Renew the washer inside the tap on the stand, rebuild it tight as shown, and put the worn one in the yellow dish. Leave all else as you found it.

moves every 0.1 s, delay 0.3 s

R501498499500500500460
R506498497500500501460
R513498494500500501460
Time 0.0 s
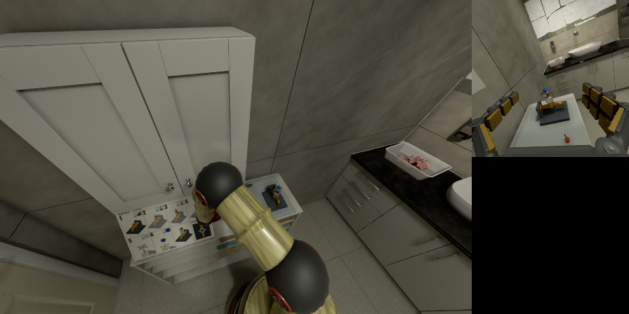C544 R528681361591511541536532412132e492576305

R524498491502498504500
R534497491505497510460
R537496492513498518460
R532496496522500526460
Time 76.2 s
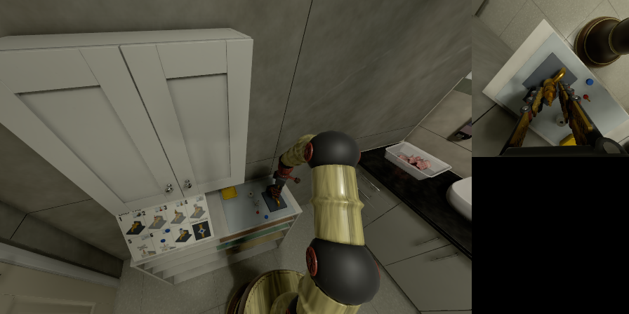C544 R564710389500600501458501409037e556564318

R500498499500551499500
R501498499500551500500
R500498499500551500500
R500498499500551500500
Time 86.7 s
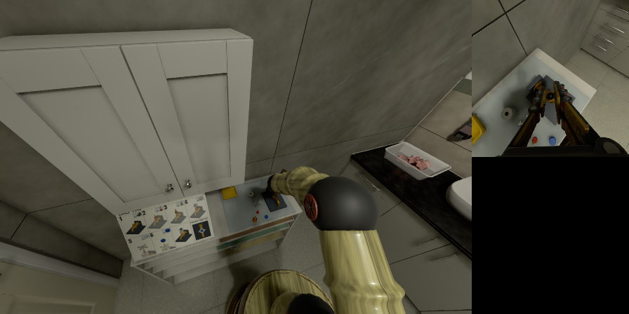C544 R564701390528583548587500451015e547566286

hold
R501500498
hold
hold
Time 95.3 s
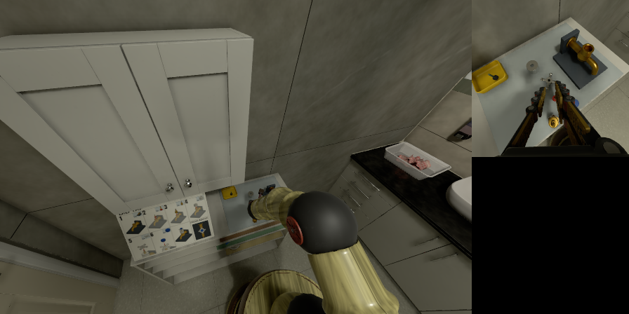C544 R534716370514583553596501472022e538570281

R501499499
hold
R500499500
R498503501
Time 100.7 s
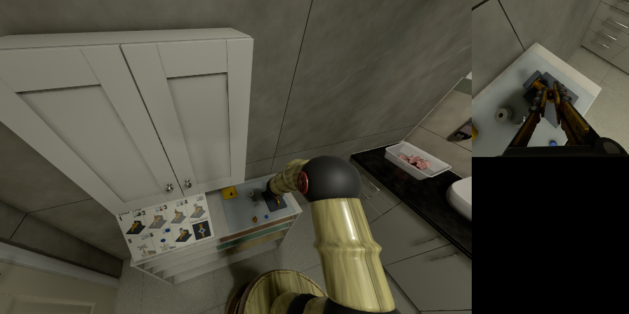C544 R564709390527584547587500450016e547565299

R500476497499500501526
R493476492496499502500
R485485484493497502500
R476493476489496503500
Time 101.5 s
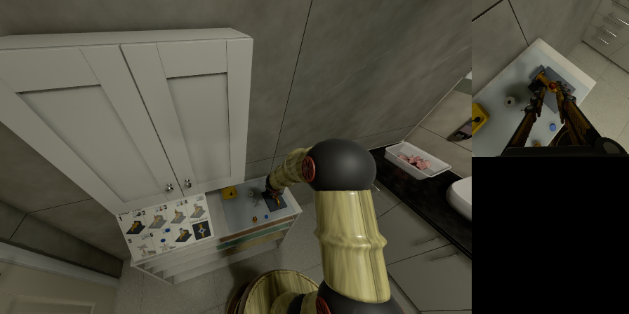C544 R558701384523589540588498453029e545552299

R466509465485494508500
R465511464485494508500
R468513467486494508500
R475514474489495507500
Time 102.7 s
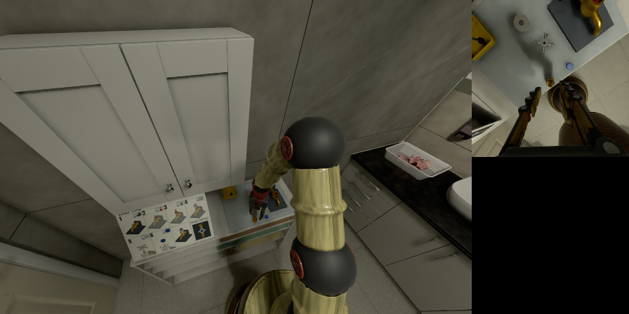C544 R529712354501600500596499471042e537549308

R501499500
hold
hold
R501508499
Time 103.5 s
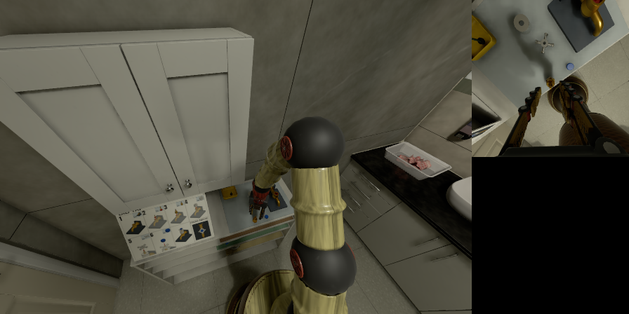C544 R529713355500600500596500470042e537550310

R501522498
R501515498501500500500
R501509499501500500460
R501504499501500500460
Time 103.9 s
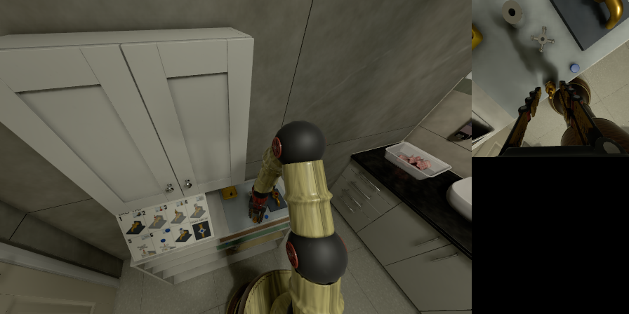C544 R529725355500600499595500470042e536558319

R501501499500500500460
hold
R501498499500500500460
hold
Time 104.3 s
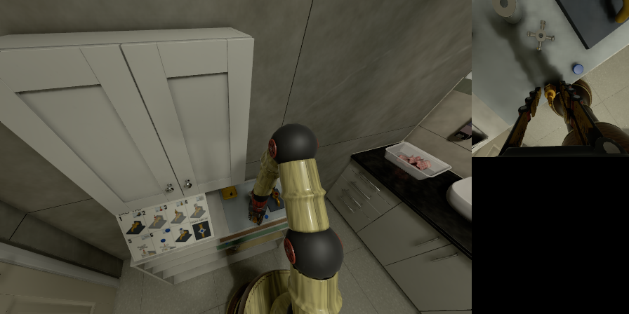C544 R529731354500600500595500470042e535562323

hold
hold
hold
hold
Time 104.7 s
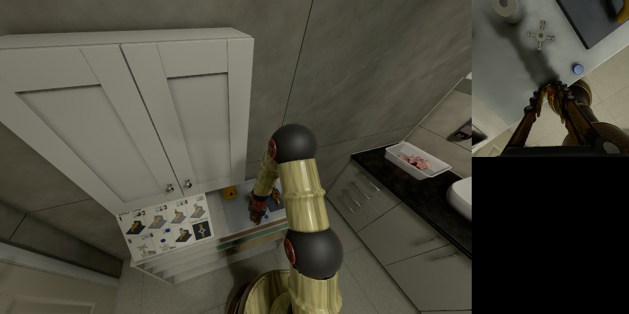C544 R529731354500600500595500470026e535562323

hold
hold
hold
R501497499
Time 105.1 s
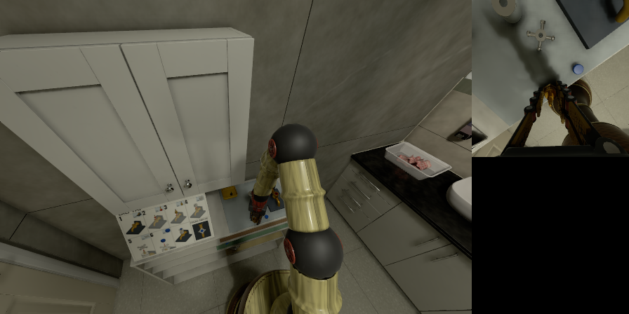C544 R529731354500600500595500470026e535562323

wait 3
R500493499
R501487500
R506476504500502500500
R512467509500504500500
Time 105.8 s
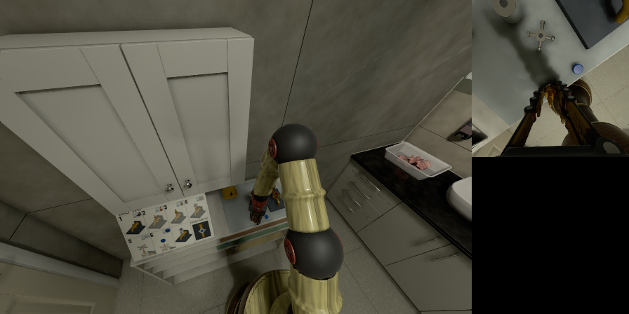C544 R529731354500600500595500470026e535562323

R522461520500507501500
R530461528500510500500
R536464534500512500500
R538468537500513500500
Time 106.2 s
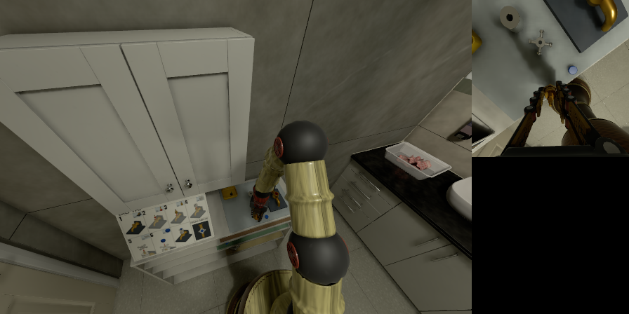C544 R531722356500600500594500467026e538556317

R540473538500514500500
R540476538500514499500
R538482535500513499500
R533488531500511499500
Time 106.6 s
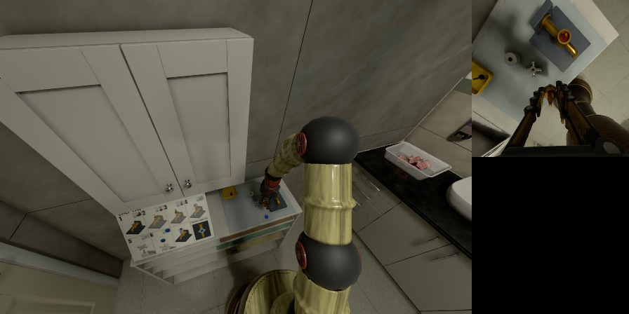C544 R545707370499600500587501452026e547551312

R524498521501508499500
R514503513501505499500
R506503504
R501500500
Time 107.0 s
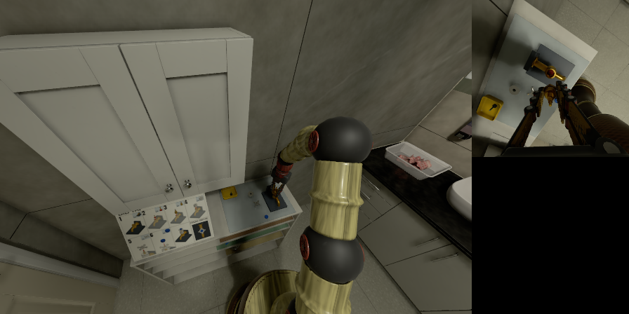C544 R561700385499600499577500436026e555553315

hold
R500498499
R500499500
R500505500
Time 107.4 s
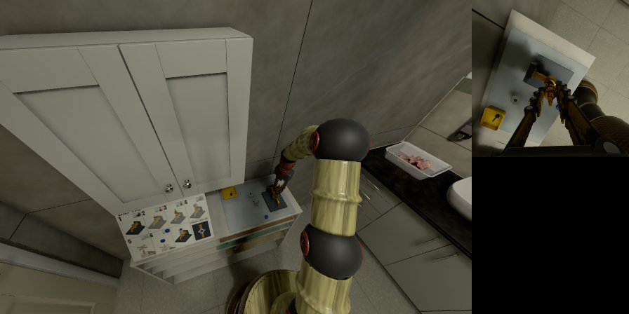C545 R565701389500600500574500432026e556555317

R500511500
R500515500
R500514500
R500511498
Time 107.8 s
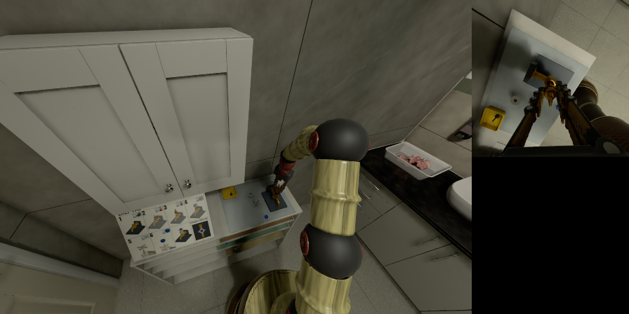C544 R565702389500600500574500432026e556556318

R500507498
R500502499
hold
hold
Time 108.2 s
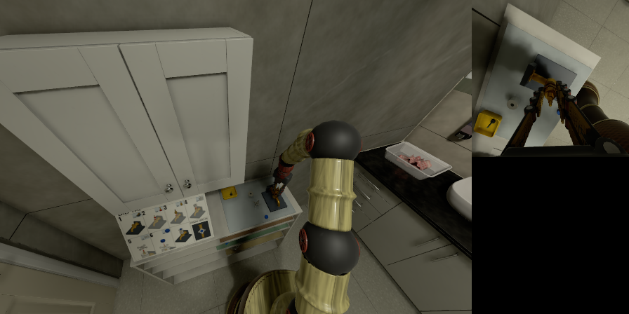C545 R564708389500600500574500432026e557559322

R500499499501522500500
R500499499500543500500
R500499499500551500500
R500499499500552500500
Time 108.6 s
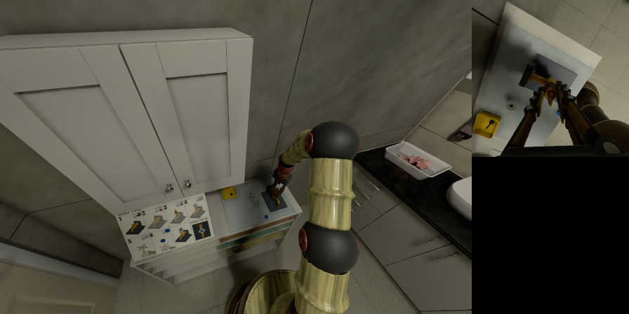C544 R564710389500600500574500432026e557560323

R500499500500552500500
R500499500499551500500
R500499500499551500500
R500499500499552500500
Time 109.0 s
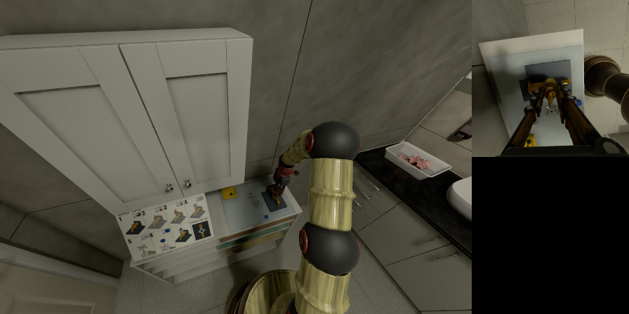C544 R564710389500600500513500401026e557560322

R500499500499552500500
R500499500499552500500
R500499500499552500500
R500499500500552500500
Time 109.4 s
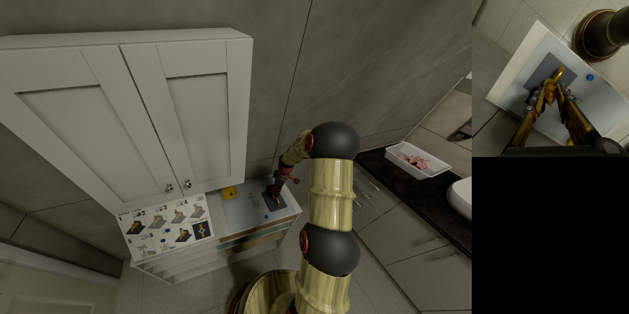C544 R564710389500600501440500420026e557560323

R501499500500552500500
R501499500500552500500
R501499500500551500500
R501499500500551500500
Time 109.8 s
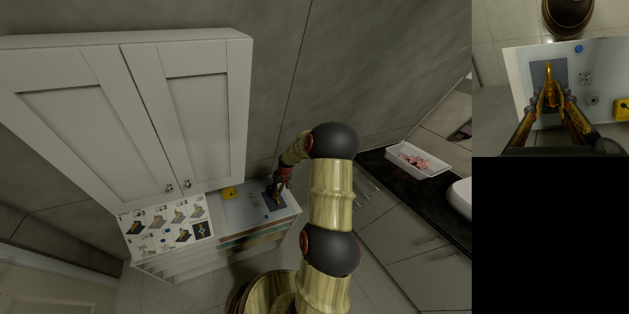C544 R564710389500600500401500485026e557560322

R501499500499552500500
R501499500499552500500
R501499500500552500500
R501499500500552500500
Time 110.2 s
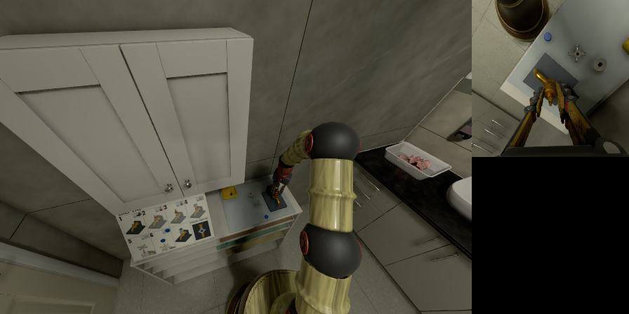C544 R564710389500600501419500558026e557560322

R501499500500552500500
R501499499499552500500
R501499499499551500500
R501499499499551500500
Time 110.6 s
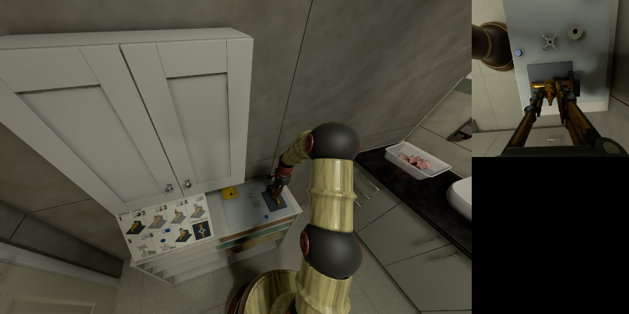C544 R564710390499600500483500599026e557561322

R501499499499552500500
R501499499499552500500
R501499499499552500500
R501500499499548500511
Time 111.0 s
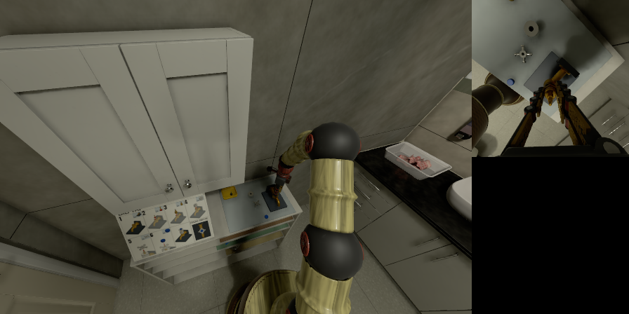C544 R564710389500600501556500583026e557560322

R501500499499530501500
R501499499499511501500
hold
hold
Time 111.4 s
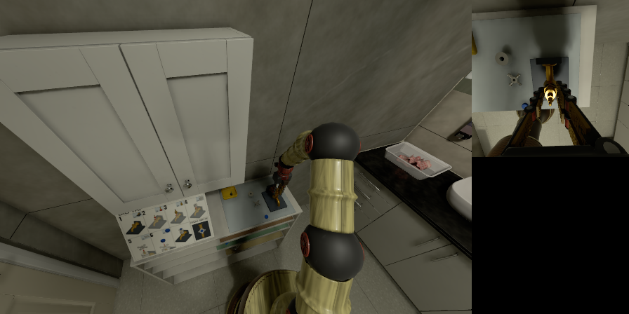C544 R564710389500600501598500521026e557561322

R500499499
R500498499500500500500
hold
hold
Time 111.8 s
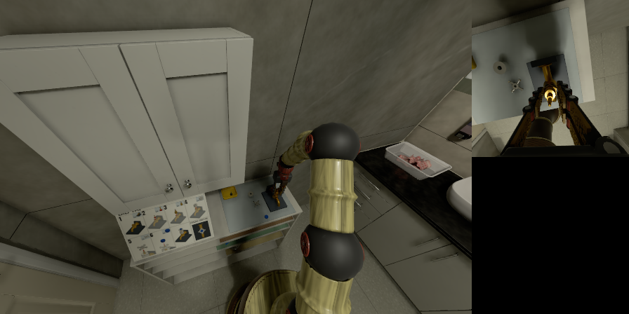C544 R565710389499600500599501511034e557561322

hold
R500499499
hold
R499499499
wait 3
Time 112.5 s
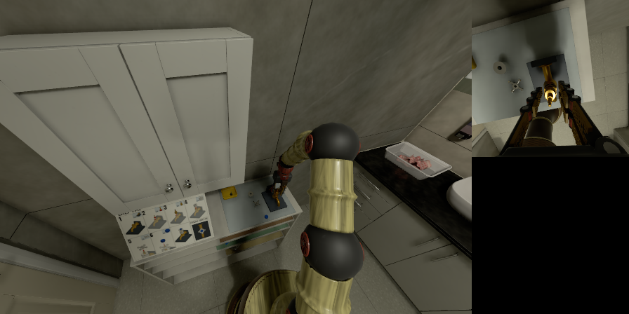C544 R564710389499600500599501511037e557561322

R501499499500478500500
R501499499501455500500
R500498499501446500500
R500498498500446500500
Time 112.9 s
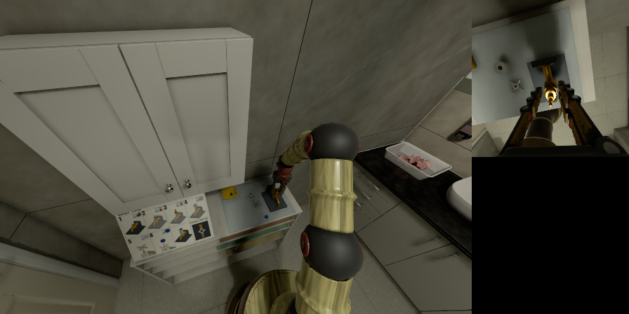C544 R564710389499600500599501511037e557561322

R500498499500446500500
R500499499501447501500
R500498499501447501500
R501498498500446500500
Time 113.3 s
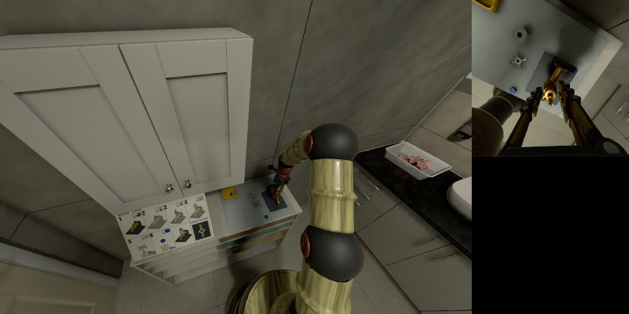C544 R564711389500600500559500581037e557561322

R501498499500446500500
R500499499501446500500
R500499499501446500500
R500498499501446500500
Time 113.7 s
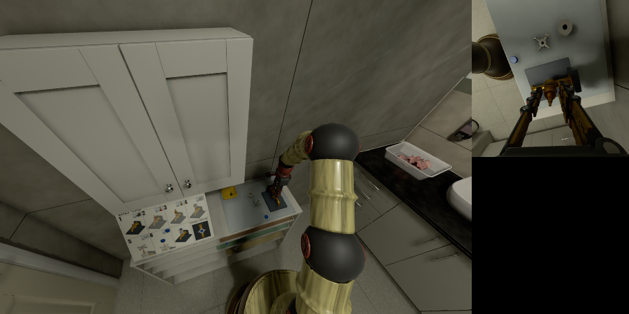C544 R564710389500600500482500598037e557561322

R500498499500447500500
R501498499500447500500
R501499499500446500500
R500498499501446501500
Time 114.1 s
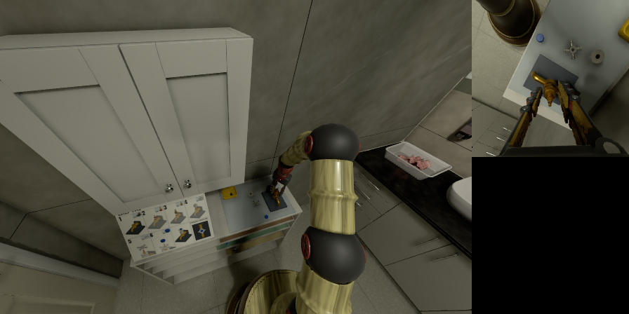C544 R564710389500600500417499555037e557561321

R500498499501446501500
R501498499501446500500
R500498499501446500500
R500498499501447500500
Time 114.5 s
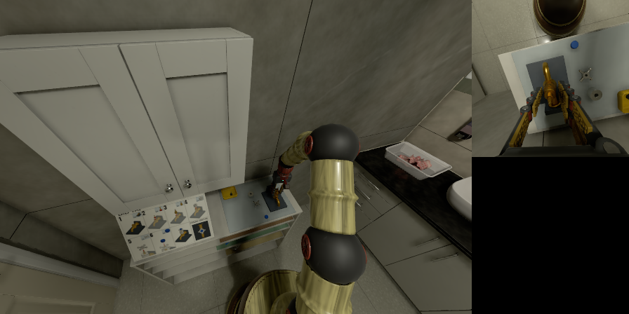C544 R564710389499600500402499478037e557561321

R500499499500447500500
R500499499500446500500
R500499499501446500500
R501498499501446500500
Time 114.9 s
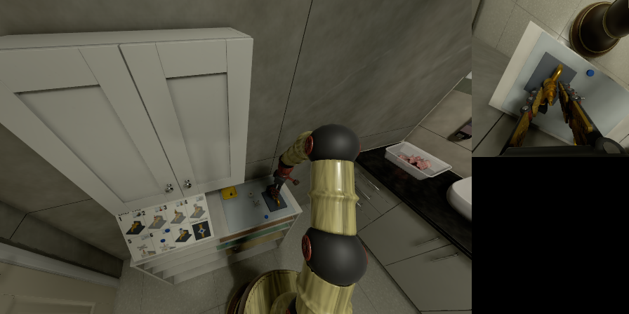C544 R564710389499600500448500415037e557561321

R500498499501446500500
R500498499501450500462
R500498499500469500500
R500498499500489500500
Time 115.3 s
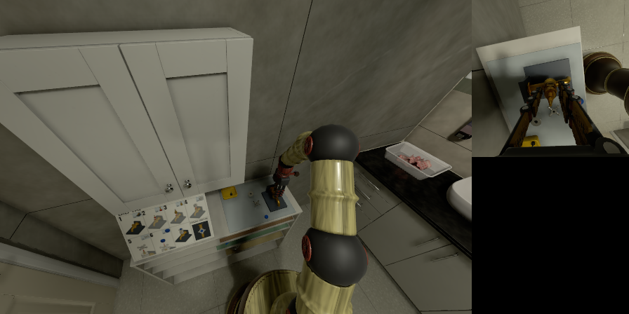C544 R564710389500600500526500403037e557562321

hold
hold
hold
hold
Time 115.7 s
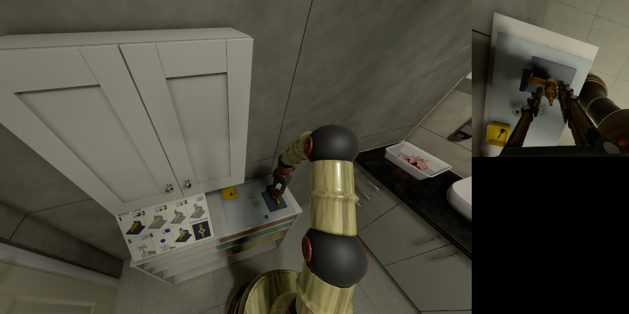C544 R564710389500600500560500420031e556562321

hold
hold
R500498500500522500500
R500498500500545500500
